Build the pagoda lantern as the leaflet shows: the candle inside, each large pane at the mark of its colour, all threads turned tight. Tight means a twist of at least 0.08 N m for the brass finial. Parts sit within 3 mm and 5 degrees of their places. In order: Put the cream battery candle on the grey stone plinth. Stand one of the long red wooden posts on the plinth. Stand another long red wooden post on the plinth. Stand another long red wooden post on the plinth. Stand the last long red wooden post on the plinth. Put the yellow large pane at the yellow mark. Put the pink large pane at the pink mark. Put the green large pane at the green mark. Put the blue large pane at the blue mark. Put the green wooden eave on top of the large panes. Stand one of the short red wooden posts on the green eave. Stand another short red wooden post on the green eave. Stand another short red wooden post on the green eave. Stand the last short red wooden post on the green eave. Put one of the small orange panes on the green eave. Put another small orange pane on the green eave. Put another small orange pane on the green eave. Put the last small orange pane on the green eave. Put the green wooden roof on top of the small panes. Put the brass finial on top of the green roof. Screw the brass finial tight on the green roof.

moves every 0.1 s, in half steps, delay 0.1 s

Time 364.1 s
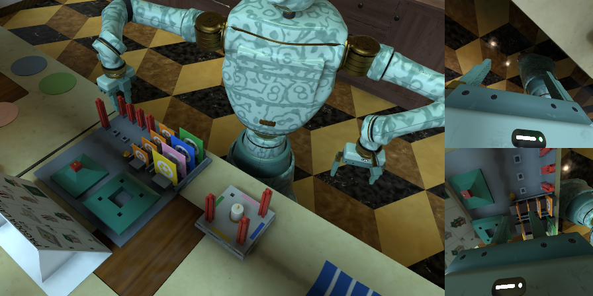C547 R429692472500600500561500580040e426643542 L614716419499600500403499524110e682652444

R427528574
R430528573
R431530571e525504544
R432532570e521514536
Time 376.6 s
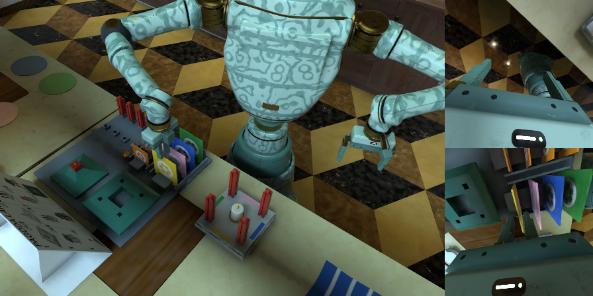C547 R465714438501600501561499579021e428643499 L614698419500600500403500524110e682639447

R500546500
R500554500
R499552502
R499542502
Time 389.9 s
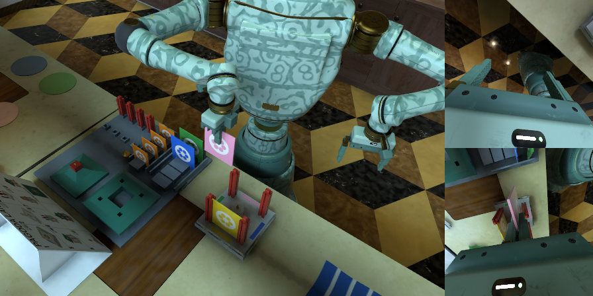C547 R511683424499600501561500580003e450624463 L614698419499600500403499524110e682639447

R589496450
R575508455
R558518465
R536524479
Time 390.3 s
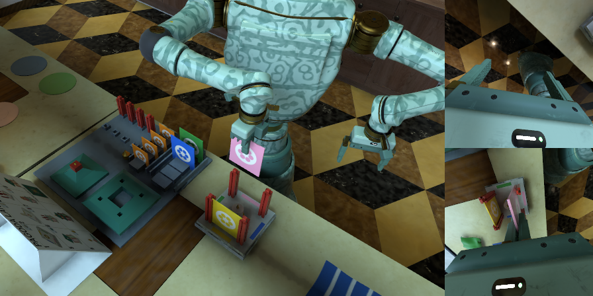C547 R529681414499600501560500580003e468623452 L614698419499600501403499524110e682639447

R517522490
R502514497
hold
hold
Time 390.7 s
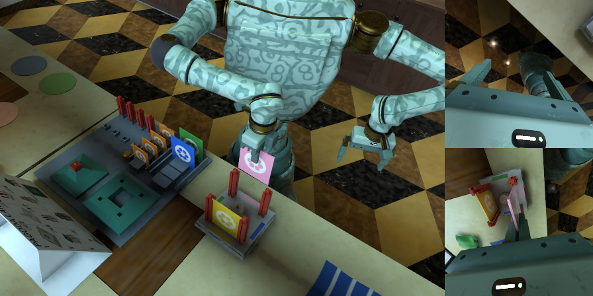C547 R534686411499600500560500580003e473626449 L614698419499600501403499524110e682639447

hold
R499502502
R499506502
R497508501
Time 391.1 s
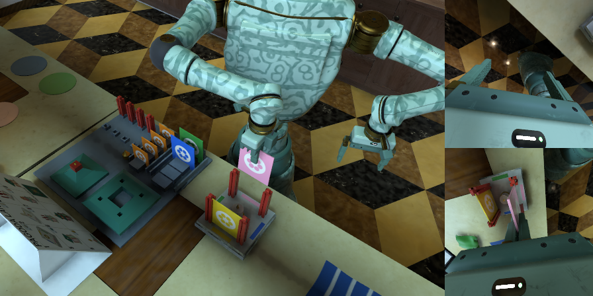C547 R534686411500600500560500580003e473627450 L614698419499600501403499524110e682639447

R497510501
R497510501
R497510501
R497510501
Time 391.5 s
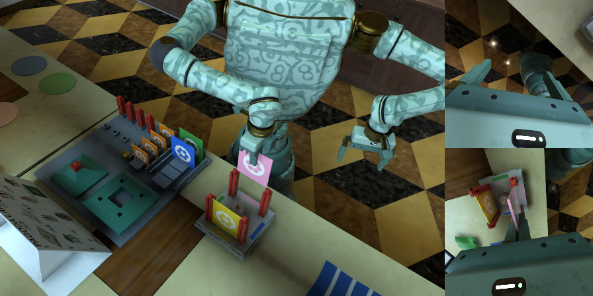C547 R534688411500600500560500580003e472628450 L614698419499600501403499524110e682639447

R500510500
R502508501
R502508501
R499510502
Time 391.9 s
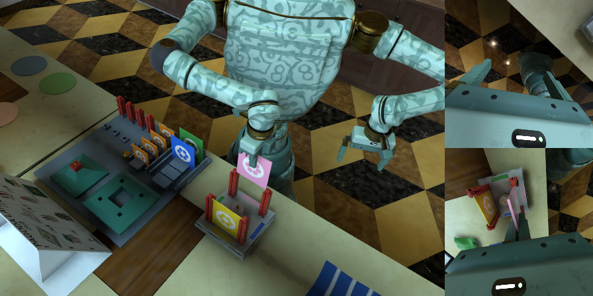C547 R534691410500600500560500580003e472630450 L614698419499600501403499524110e682639447

R499510502
R500510500
R500510500
hold
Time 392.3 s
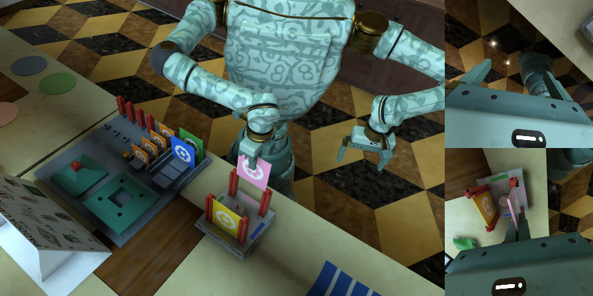C547 R534693410500600500560500580003e472631450 L614698419499600501403499524110e682639447

R499502502
hold
hold
hold
R500516500
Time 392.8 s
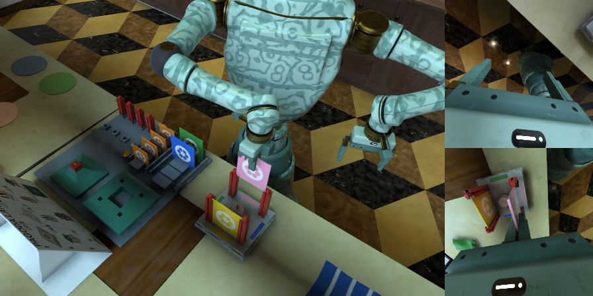C547 R533694410500600500560500580003e472632450 L614698419499600501403499524110e682639447

R500536500499502502500e502532501
R499560502e503548502
R500576500e504552505
R502586501
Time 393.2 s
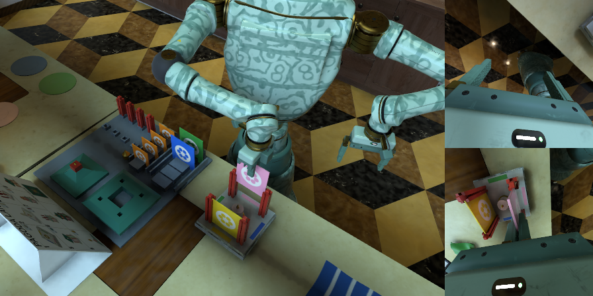C547 R533705410499600500561501579003e473640450 L614698419499600501403499524110e682639447

R501586503
R499572502
R499554502
R500532500
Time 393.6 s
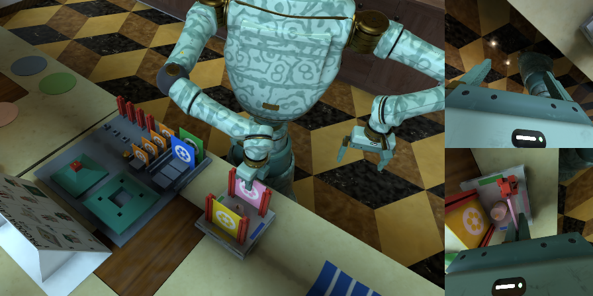C547 R534720410499600500561501579003e475648451 L614698419499600501403499524110e682639447

R499516502500500500518
R499506502500500500500
hold
R500498500
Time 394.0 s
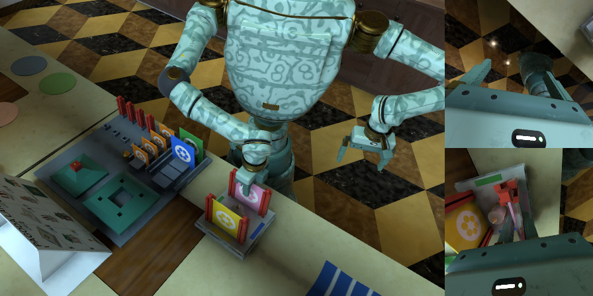C547 R534723411500600500561500579021e475652452 L614698419499600501403499524110e682639447

R500498500
hold
hold
R500480500
R500460500
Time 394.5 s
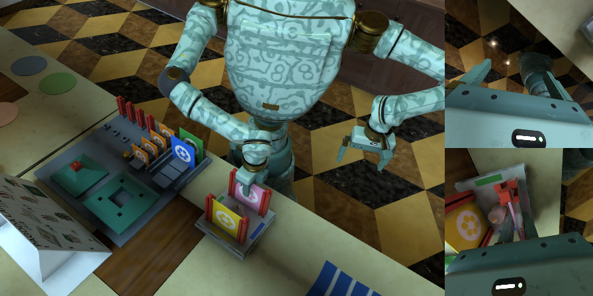C547 R534723410499600500561501579021e476651451 L614698419499600501403499524110e682639447

R500438500
R497422505
R485416521
R467426540
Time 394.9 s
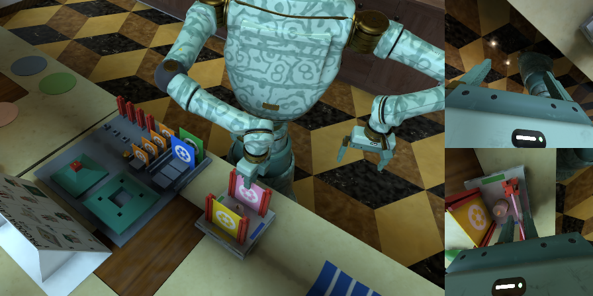C547 R533711411499600499561501579021e473644451 L614698419499600501403499524110e682639447

R448452561
R435480576
R429500582
R429510582
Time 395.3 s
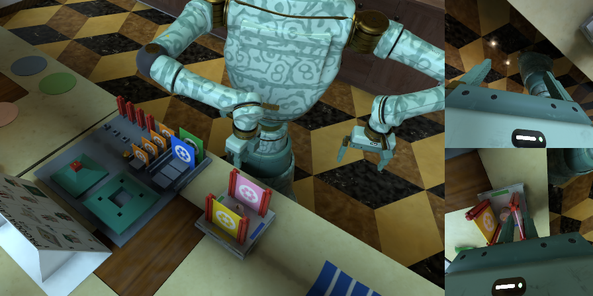C547 R523701422500600499561501579021e460636456 L614698419499600501403499524110e682639447

R429518582
R429522582
R430526583
R430528583
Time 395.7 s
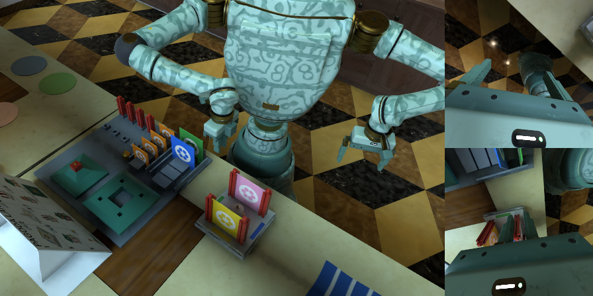C547 R507704441500600499561501579021e440638475 L614698419499600501403499524110e682639447

R431530581
R434530578
R440526568
R451522556
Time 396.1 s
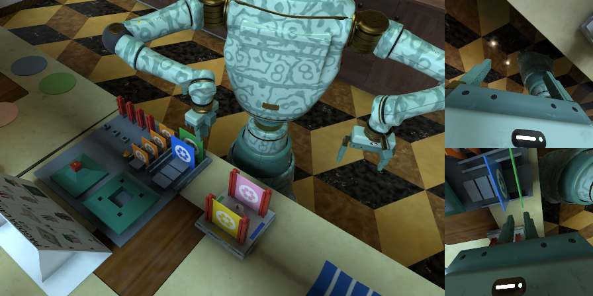C547 R494710455500600499561500579021e431640490 L614698419499600501403499524110e682639447

R465516539502498501500
R478510524
R489504512
hold
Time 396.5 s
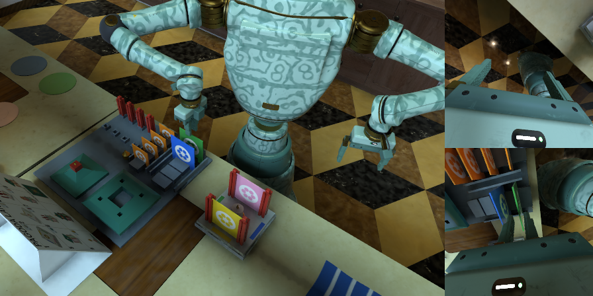C547 R486713465500600500560500580021e426641503 L614698419499600501403499524110e682639447

hold
R502500501
R502502501
R500512500
R498526499
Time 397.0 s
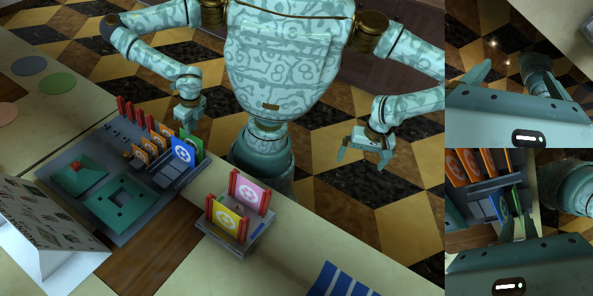C547 R486714465500600500560500580021e426641503 L614698419499600501403499524110e682639447

R498544499
R500556500
R500554500
R500544500
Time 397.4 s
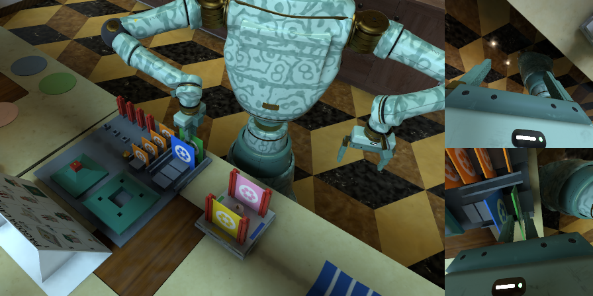C547 R486724465500600501560500580021e428647502 L614698419499600501403499524110e682639447

R500526500
R502512501
hold
hold
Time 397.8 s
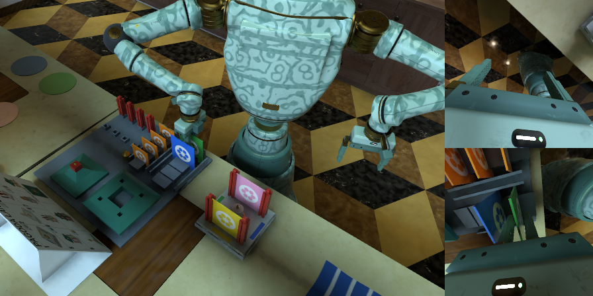C547 R486729465500600500560500580021e428648501 L614698419499600500403499524110e682639447

hold
R500500500500502500479
hold
hold
hold
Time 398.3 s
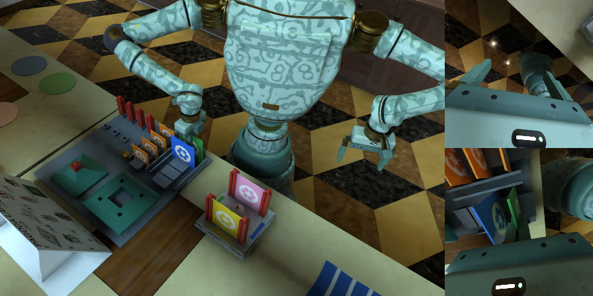C547 R486729465500600500561500579003e428648501 L614698419499600501403499524110e682639447

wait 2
R499482502
R499460502
R500436500
R499420497
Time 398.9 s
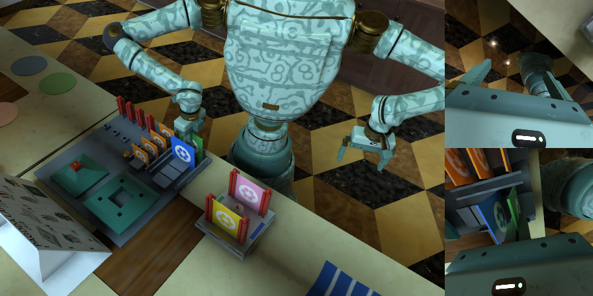C547 R486724465500600500561500579003e427645503 L614698419499600501403499524110e682639447

R493404493
R485398487500498500500
R477398477500494500500
R470400469500490500500
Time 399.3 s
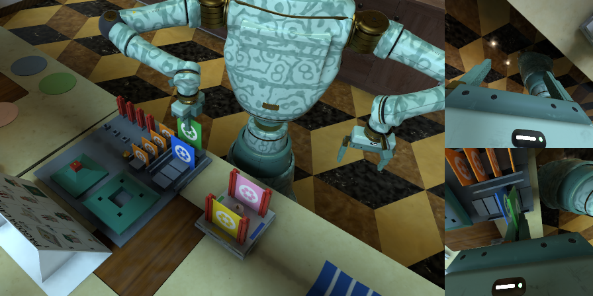C547 R484706463500600500560500580003e426638505 L614698419499600501403499524110e682639447

R465402463502480501500
R459406457502472501500
R454412451500468500500
R452416447500468500500
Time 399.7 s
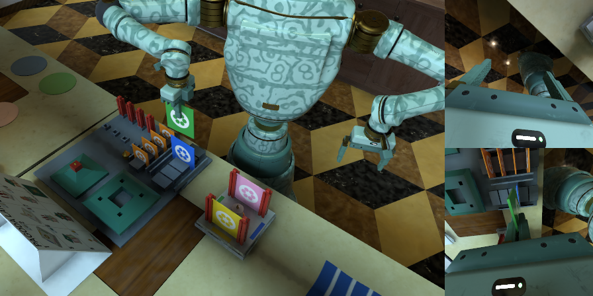C547 R477686456500600500549500587003e425629507 L614698419499600501403499524110e682639447

R451420441500468500500
R451424437499468502500
R451426434499468502500
R453428431499468502500
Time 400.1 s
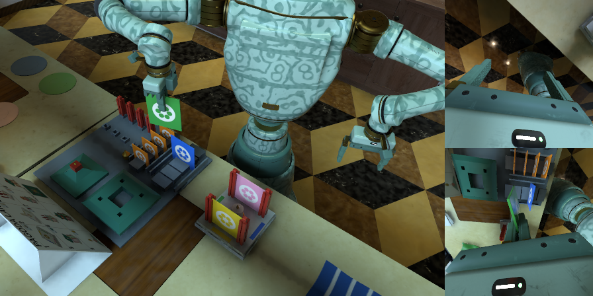C547 R466669443500600501527499596003e426624503 L614698419499600500403499524110e682639447

R458432427499468502500
R463436421499468502500
R479440415499468502500
R498446411497468501500
